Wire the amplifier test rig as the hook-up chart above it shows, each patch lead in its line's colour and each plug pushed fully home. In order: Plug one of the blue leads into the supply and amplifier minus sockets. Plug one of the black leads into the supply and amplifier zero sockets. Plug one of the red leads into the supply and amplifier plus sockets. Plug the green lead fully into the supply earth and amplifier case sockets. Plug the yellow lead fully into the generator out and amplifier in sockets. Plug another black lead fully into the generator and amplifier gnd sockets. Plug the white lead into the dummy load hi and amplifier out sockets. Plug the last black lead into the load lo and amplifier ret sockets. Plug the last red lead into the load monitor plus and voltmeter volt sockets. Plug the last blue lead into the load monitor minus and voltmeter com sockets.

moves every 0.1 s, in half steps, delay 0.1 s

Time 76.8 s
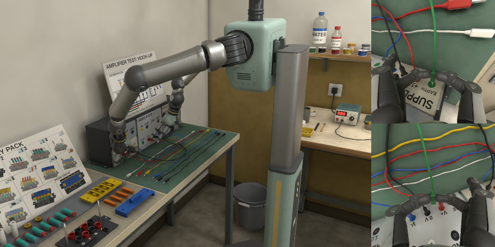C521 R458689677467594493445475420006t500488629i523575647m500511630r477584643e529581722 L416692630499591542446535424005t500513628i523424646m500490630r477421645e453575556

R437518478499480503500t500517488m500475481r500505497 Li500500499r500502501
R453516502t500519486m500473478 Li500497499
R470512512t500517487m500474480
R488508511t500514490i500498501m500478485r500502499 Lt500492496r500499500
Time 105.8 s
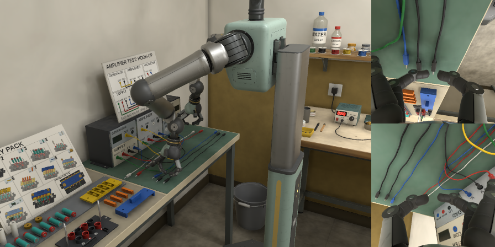C521 R504675695486597522401489488015t500483628i523602629m500515630r477603629e540569737 L470697595481597484585508448014t500517629i523398629m500485630r477397629e458587551

R609516555499546498500
R609516555501546497500
R610520557501546497500
R607528555501546497500
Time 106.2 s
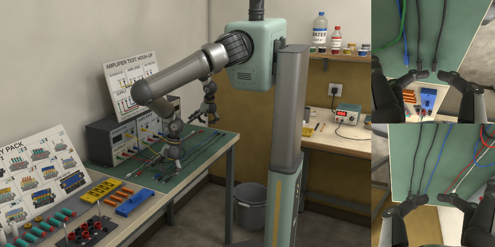C521 R528679708496597525403490523015t500483628i523602629m500515630r477603629e557572747 L470697596481597484585508448014t500517629i523398629m500485630r477397629e458587551

R591538552501544497500
R574550550501538497500
R551556542502528499500
R532554532500520500500e546528504
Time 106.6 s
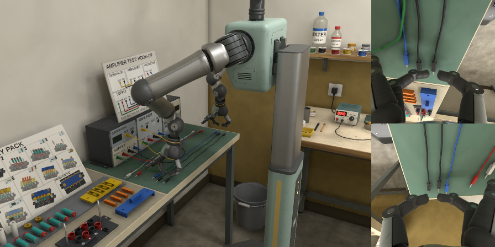C521 R545691720505597525414491551015t500483628i523602629m500515630r477603629e572576751 L470697596481597484585508448014t500517629i523398629m500485630r477397629e458587551

R519544521e541530500
R512530514
R508516507
R503504501
